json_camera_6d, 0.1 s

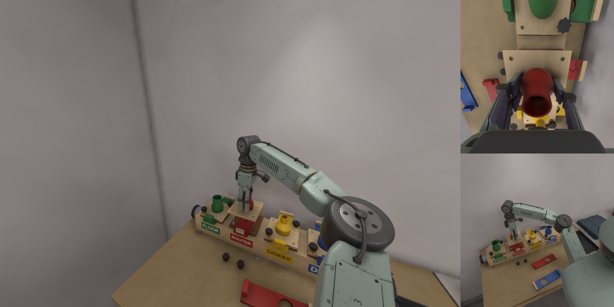R 69 203 637, 0 95 30, 44 -27 86, 56. Base. Camera 570, 0 -96 -29
{"arm": {"position": [0.069, 0.203, 0.637], "rotation": [-0.897, -0.131, 0.422, 0.442, -0.267, 0.856], "gripper": 0.056}, "base": [0.000, 0.000, 0.000]}

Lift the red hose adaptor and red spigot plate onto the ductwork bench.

{"arm": {"position": [0.049, 0.203, 0.596], "rotation": [-0.897, -0.128, 0.423, 0.442, -0.264, 0.857], "gripper": 0.052}, "base": [0.000, 0.000, 0.000]}
